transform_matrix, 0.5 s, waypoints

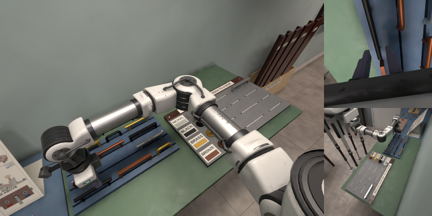R 616 324 92, 0 0 -100, 100 1 0, 30. Base. Camera 310 203 613, 63 -32 -71, -53 -85 -8
matrix: -0.014 1.000 -0.002 0.616 1.000 0.014 -0.003 0.324 -0.003 -0.002 -1.000 0.092; gripper: 0.030
base: 0.000 0.000 0.000

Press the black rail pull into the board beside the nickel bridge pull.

matrix: -0.015 1.000 0.001 0.612 1.000 0.015 0.001 0.353 0.001 0.001 -1.000 0.083
